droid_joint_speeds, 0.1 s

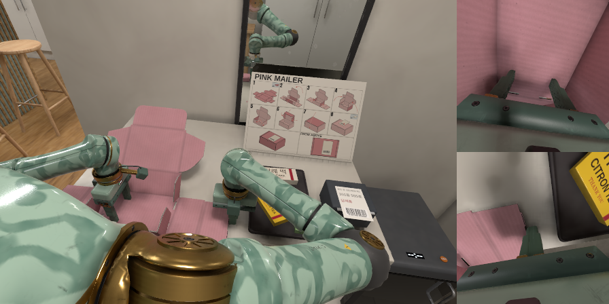R joints 57 57 -58 119 103 -114 91, 433 -274 12, 0 0 -100, 1 -100 0, 0. L joints 62 20 -67 111 107 -137 39, 422 55 15, 0 0 -100, -100 0 0, 70. Torso joints 225. Base. Camera 14 -288 597, 78 7 -63, 13 -99 5

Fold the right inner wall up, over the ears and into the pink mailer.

[0.00, 0.07, 0.14, 0.02, 0.14, 0.14, -0.17, 1.00, -0.01, 0.01, 0.01, 0.00, -0.01, 0.00, -0.01, 0.36, 0.000, 0.000, 0.000, 0.00]
